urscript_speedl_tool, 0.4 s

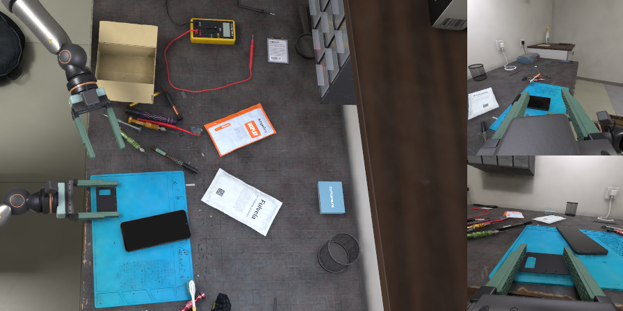R -57 1562 507, 99 11 12, 12 0 -99, 70. L -75 1389 572, 40 20 -89, -90 -10 -43, 61. Camera 1574, 15 91 38, 99 -16 0

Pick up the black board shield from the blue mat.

speedl(in_tool([-0.002, 0.000, -0.018, 0.00, 0.00, 0.00]), a=5) # right
rq_move(41) # right
speedl(in_tool([0.000, 0.000, 0.000, 0.00, 0.00, 0.00]), a=5) # left
rq_move(61) # left
